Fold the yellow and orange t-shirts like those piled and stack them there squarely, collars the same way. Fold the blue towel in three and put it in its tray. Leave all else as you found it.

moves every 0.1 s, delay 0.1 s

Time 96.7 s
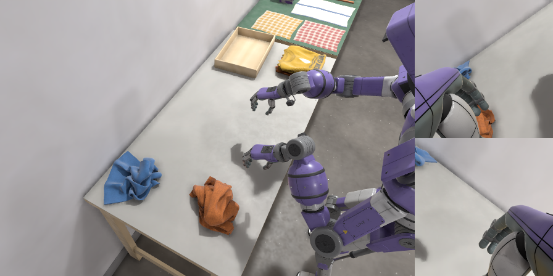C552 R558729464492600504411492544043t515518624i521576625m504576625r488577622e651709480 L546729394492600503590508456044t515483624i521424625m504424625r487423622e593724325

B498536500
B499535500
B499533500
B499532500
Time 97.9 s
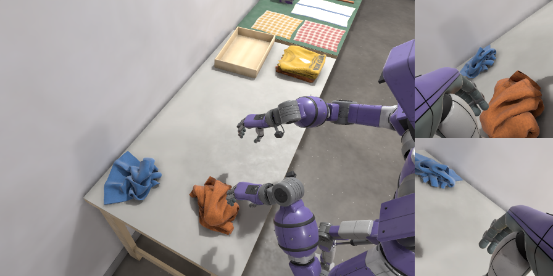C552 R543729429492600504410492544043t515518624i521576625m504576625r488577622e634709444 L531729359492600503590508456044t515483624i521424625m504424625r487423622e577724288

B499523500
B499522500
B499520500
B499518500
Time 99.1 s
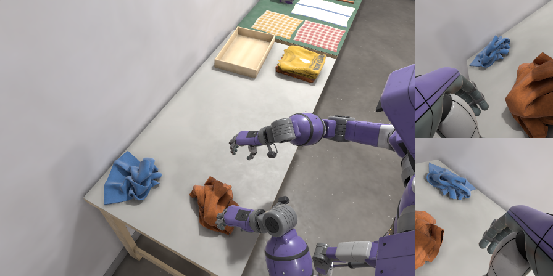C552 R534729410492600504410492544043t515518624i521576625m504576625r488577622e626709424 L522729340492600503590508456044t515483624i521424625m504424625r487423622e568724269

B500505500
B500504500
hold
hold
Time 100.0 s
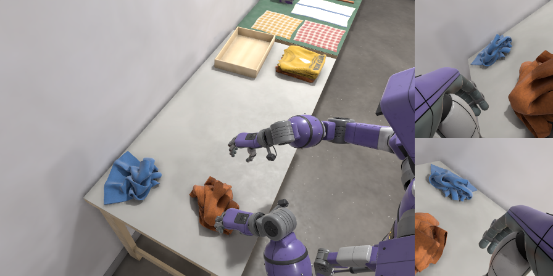C552 R534729408492600504410492544043t515518624i521576625m504576625r488577622e625709423 L522729339492600503590508456044t515483624i521424625m504424625r487423622e568724267

R490502502500496499500 L500502504t501488498i500506499m500504499
R484505503500493498500m500503500 L500505507500502500500t500498500i500502500m500502500r500502500
R478507503499490498500 L499507509501504501500t500495500i500503500m500502500r500501500
R475511503499487498500 L499510510501504501500t501481495i500511498m500507498
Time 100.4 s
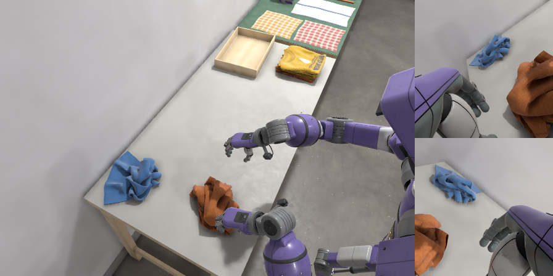C552 R528730409494600503407494536051t515514624i521580625m504580625r488581622e621707422 L522730341492600504588508454035t515477624i521427625m504427625r487427622e568725268

R474513504500486498500 L499514510500504500500t500497500i500501500m500501500
R477516504500486498500 L499517511500505500500t500505501
R479517503499486498500 L499518511501505501500
R483519501499486498500 L499519510501505501500m500499500
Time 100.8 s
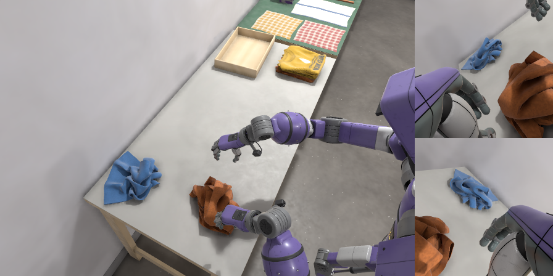C552 R518737411498600501401498517051t515514624i521580625m504580625r488581622e614704420 L521736345492600504585509448030t515474624i521429625m504429625r487428622e570726268

R486521501499488498500 L498521508501504500500
R489524500500493499500 L498524508
R491526500 L498526508
R494529499 L498528507
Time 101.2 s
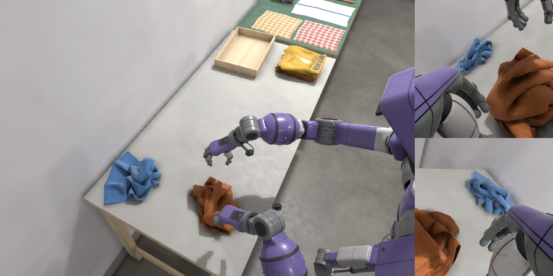C552 R512746411501600500400501502051t515514624i521580625m504580625r488581622e610704416 L521746349492600506583510445034t515477624i521429625m504428625r487428622e573728269

R496527499 L499526505500501501500
R497522499 L499521503
R498514499 L499514502
R500508500 L499508501
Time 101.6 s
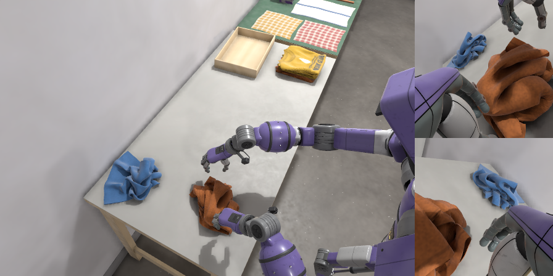C552 R510756411500600500400500503051t515514624i521580625m504580625r488581622e609707412 L520756351491599506582510444034t515477624i521428625m504428625r487428622e576730269

L500503501
hold
hold
R500501500 L499500499500498499500t500498500i500501500m500502500r500503500
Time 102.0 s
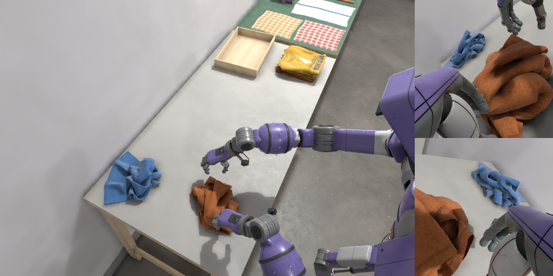C552 R510758411500600500400500503051t515514624i521580625m504580625r488581622e609707412 L520758352491599506582510444034t515477624i521428625m504428625r487428622e576730269

R500502499 L499500499500496499500t500495499m500501500
R499505499 L499502499500494499500t501481495i500509498m500505499
R499507499 L500504499499492499500t500499500i500503500m500502500
R499510497 L500507500499490499500t501490498i500506499m500504499
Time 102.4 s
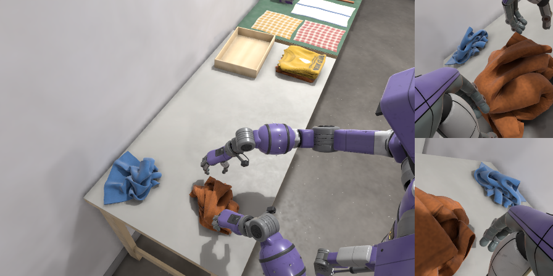C552 R510759410500600500400500503051t515514624i521580625m504580625r488581622e608707411 L519758351492600505586509450019t516466622i521434624m504431624r487431622e577731271

R498511496 L499509500499489498500t499509503i500497502m500500501
R497513495 L499512500499489498500i500498501
R497514495 L499513500499489499500
R496514492 L498516502499493499500
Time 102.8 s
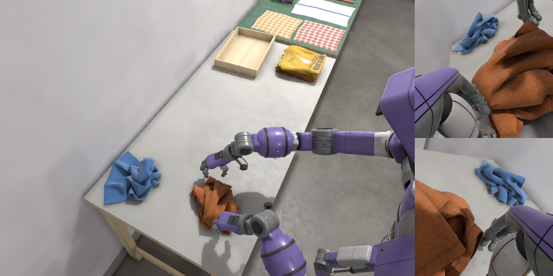C552 R509764409500600500400500503051t515514624i521580625m504580625r488581622e607708408 L519763351494600503593506464026t515473624i521432625m504432625r487431622e580733277

R496513490 L497516503500497499500
R496511491 L497514503500499500500
R497507493 L498511502
R498503496 L499506502
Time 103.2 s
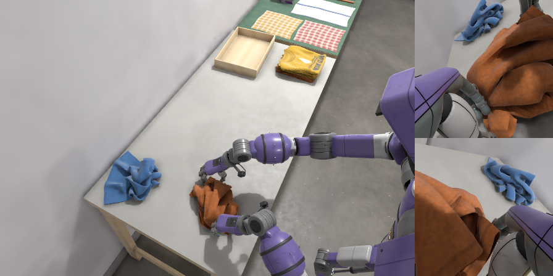C552 R507770405500600500400500503051t515514624i521580625m504580625r488581622e605709405 L518769352495600502595505469028t515474625i521432625m504432625r487431622e581733279

hold
Li500499500
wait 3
R499501499 L500502500
R499502499 L499503500
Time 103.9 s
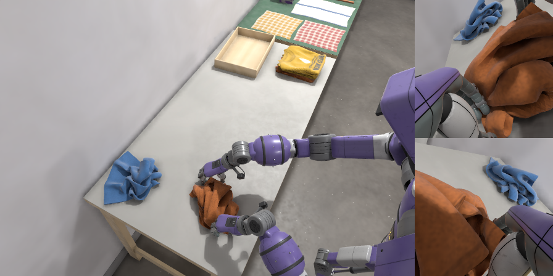C552 R507770404500600500400500503051t515514624i521580625m504580625r488581622e604709404 L518770353495600502595505469028t515474625i521432625m504432625r487431622e581733279

R499502499
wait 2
R500500500 Lt501500499
Ri500501500
Li500499501
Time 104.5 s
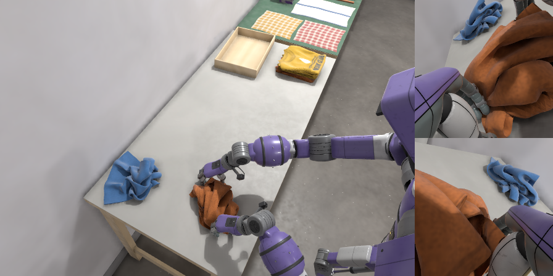C552 R507771404500600500400500503051t515514624i521580625m504580625r488581622e604709404 L518770353495600502595505469028t515475624i521432625m504432625r487431622e581733279

Rt500503500i500498500m500498500r500498500 Lt500498500i500500501m500502500r500503500
Rt500505500i500495500m500495500r500495500 Lt500497500i500504500m500505500r500505500
Rt500505500 Li500505500m500505500r500505500
Rt500504500i500495500m500495500r500495500 Lt500497501i500506500m500505500r500505500
Rt500504500i500495500m500495500r500495500 L501502499t500497501i500506500m500505500r500505500
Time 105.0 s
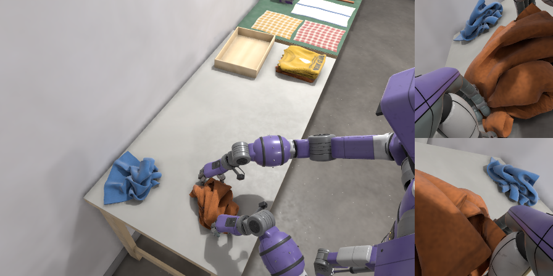C552 R507771404500600500400500503043t515518624i521576625m504576625r488576622e604709404 L518770353495600502595506469021t515472624i521436626m504436625r487436622e581733279

Rt500504500i500495500r500495500 Lt500496500i500506500m500505500r500505500
Rt500504500i500495500m500496500r500495500 Lt499494500i500507500m500505500r500506500
Rt500504500i500495500m500496500r500495500 Lt499494500i500507500m500505500r500506500
Rt500504500i500495500m500496500r500495500 Lt500495500i500508499m500505500r500506500
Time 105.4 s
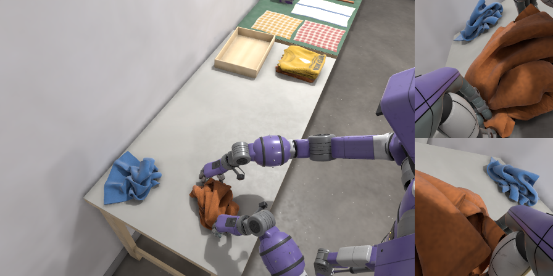C552 R507771404500600500400500503033t515522624i521570625m504570625r488570622e604709404 L518770353494600502595506469011t515468625i521442626m504442626r487442622e581733279

Rt500504500i500495500m500496500r500495500 Lt500494500i500508499m500505500r500506500
Rt500505500i500495500m500496500r500495500 Lt500493499i500508498m500506499r500506500
Rt500505500i500495500m500496500r500495500 Lt500493499i500503499m500506500r500506500
Rt500505500i500494500m500496500r500495500 Lt500492499m500505500
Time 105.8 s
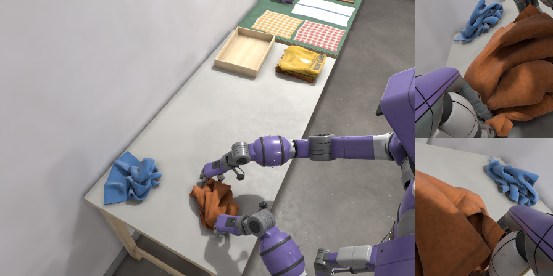C552 R507771404500600500400500503022t515527625i521564626m504565625r488564622e604709404 L518770353495600502595506469001t515464625i522447626m504449625r487450622e581733279

Rt500505500i500494500m500496500r500495500 Lt501489497i499508498m500502499
Rt500505500i500494500m500496500r500495500 Lt503471488i498519492m500507495
Rt500505500i500494500m500495500r500495500 Lt506457476i497528486m501512492
Rt500505500i500494500m500495500r500495500 Lt507454472i497531484m501512493
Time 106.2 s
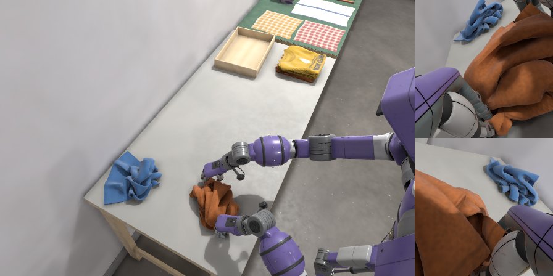C552 R507771404500600500400500503010t515533625i521557626m504560625r488558622e604709404 L518770353495600502595506469000t513461625i520446626m504454623r487453622e581733279

Rt500505500i500493499m500495500r500495500 Lm501508495
Rt500505500i500493499m500495500r500495500 Li497532483
Rt500506499i500494498m500495500r500495500 Lm500508495
Rt500507499m500495500r500495500 Lm500509495
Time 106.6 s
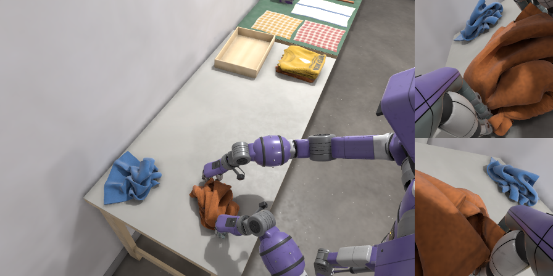C552 R507770404500600500400500503001t515537625i522552626m504554626r488551622e604709404 L518770352495600502595506469000t514459624i522447627m505455623r487453622e581733279

Rt500504499i499498499m500495500 Li496532483
Rt500503499m500494499
Rt501518493i498490496m500496497
Rt504535484i498480491m501492494
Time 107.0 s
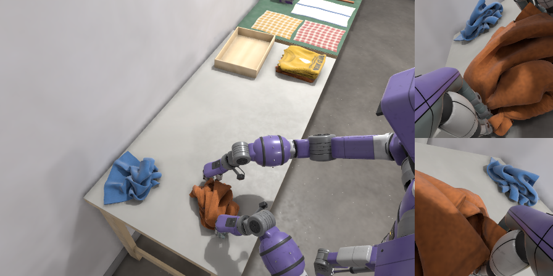C552 R507770404500600500400500503000t515537625i521552626m504549626r488547622e604709404 L518770352495600502595506469000t514459624i522447627m505455623r487453622e581733279

Rt507547471i497472485m501488492
Rt507546472
hold
hold
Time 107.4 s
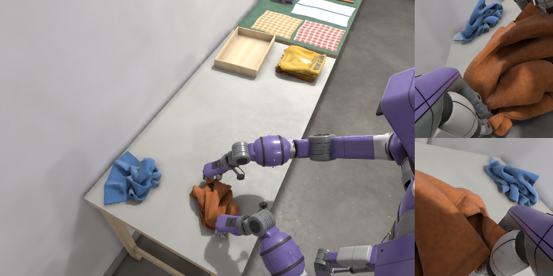C552 R507770404500600500400500503000t514541624i522552626m504550625r488547622e604709404 L518770352495600502595506469000t514459624i522447627m505455623r487453622e581733279

Ri496472485
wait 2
R500498501t507544473 L500501499
R501495503 L499498497e496498496
R502492505 L498493495
R503489507i496471484 L497489494
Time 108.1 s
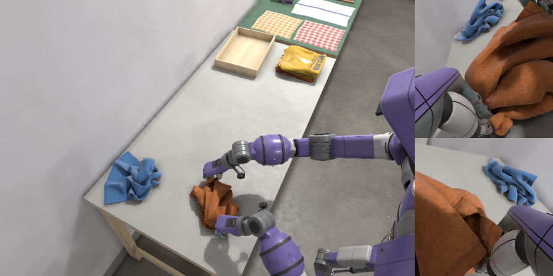C552 R508769405500600500400500503000t514541624i522552626m504551625r488547622e605709405 L517768351495600502595505469000t514459624i522447627m505455623r487453622e580733277

R504486508 L496486492
R505485510m501486492 L495485491
R505485510499500501500 L495484492500501500500
R505486511500501501500e509496514 L495485492500502500500
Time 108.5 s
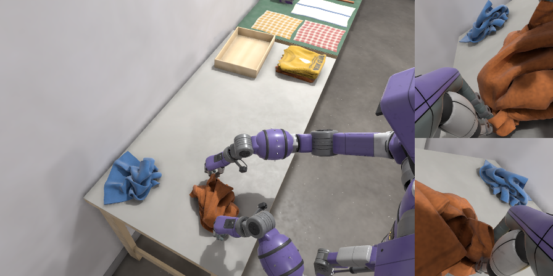C552 R509762409499600500400499503000t514541624i522552626m505551625r488547622e608708410 L515762348495600502595506468000t514459624i522447627m505455623r487453622e578732275

R506487511500502502500 L494486492500503500500
R507486512500502502500 L493486492500504501500
R507487512500502502500 L491487493500504501500
R507487512500503502500 L491487494500504501500
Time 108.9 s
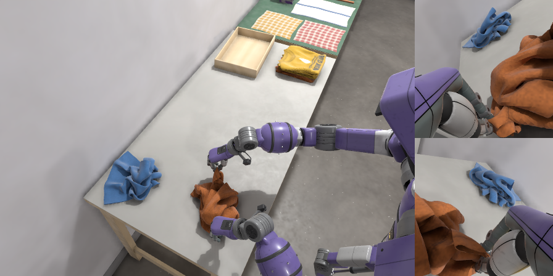C552 R513755415496600500400496506000t514541624i522552626m505551625r488547622e613708415 L512755344494600502592507463000t514459624i522447627m505455623r487453622e575730272

R507488512500503502500 L490487494501503501500
R508488513500502502500 L489488494501503501500
R508489512500502502500 L489490495500504501500
R507491510500502502500 L490491496500503500500
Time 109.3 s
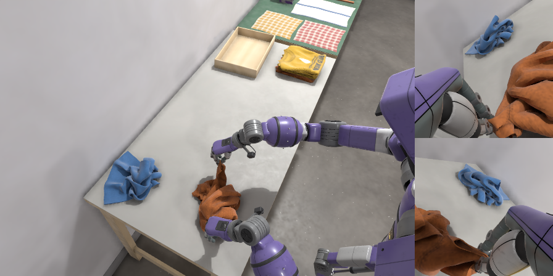C552 R515751419493600501401493509000t514541624i522552626m505551625r488547622e617707419 L508751342492600503591508458000t514458624i522447627m505455623r487453622e571727269

R505493509 L492493497500502500500
R503495506500501501500 L495496498
R502497503 L497498499500501500500
R501500501
